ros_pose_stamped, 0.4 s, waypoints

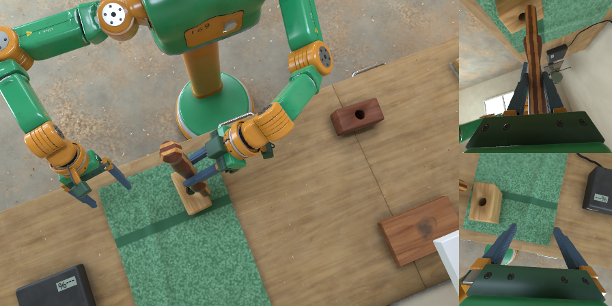R 369 -366 147, 45 6 -89, 13 -99 0, 80. L 406 -168 250, 4 -79 -62, 97 -12 22, 29. Camera 502 -112 958, -15 6 -99, 37 93 0
right_pose: {position: {x: 0.3685, y: -0.3663, z: 0.1470}, orientation: {x: -0.971, y: -0.063, z: -0.231, w: 0.015}}
right_gripper: {position: 0.0799}
left_pose: {position: {x: 0.4056, y: -0.1680, z: 0.2502}, orientation: {x: 0.705, y: 0.557, z: -0.252, w: 0.358}}
left_gripper: {position: 0.0292}

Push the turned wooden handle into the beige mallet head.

right_pose: {position: {x: 0.3685, y: -0.3659, z: 0.1471}, orientation: {x: -0.971, y: -0.062, z: -0.230, w: 0.015}}
right_gripper: {position: 0.0800}
left_pose: {position: {x: 0.4026, y: -0.1794, z: 0.2351}, orientation: {x: 0.676, y: 0.573, z: -0.275, w: 0.374}}
left_gripper: {position: 0.0000}
